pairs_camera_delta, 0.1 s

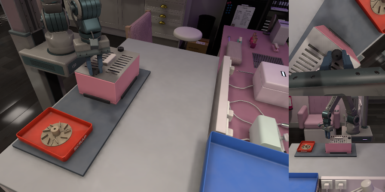R -181 -96 700, -5 75 65, -91 24 -35, 26. Base. Camera 1399, 5 -76 -65

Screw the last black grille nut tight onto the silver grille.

position x=+0 y=+3 z=+3 grip=-26 | base forward=+0 left=+0 turn_left=+0.0
